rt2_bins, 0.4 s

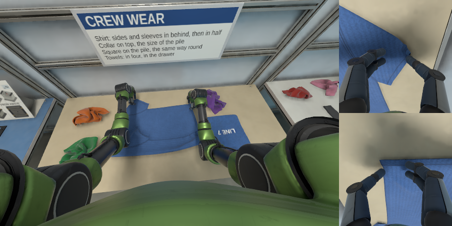R 614 -236 837, 0 0 -100, -98 -17 0, 43, tips 0 -31 144, 12 29 147, -12 29 147. L 706 241 838, -1 0 -100, 99 -17 -1, 43, tips 0 31 144, 12 -29 148, -12 -29 147. Base. Head -6 60. Camera 101 -7 1639, 49 -5 -87, -10 -100 0

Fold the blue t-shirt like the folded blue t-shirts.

0 128 128 126 128 128 128 171 128 129 129 128 127 127 128 127 127 127 128 124 128 128 128 170 128 127 129 128 128 128 128 128 128 128 128 128 128 128
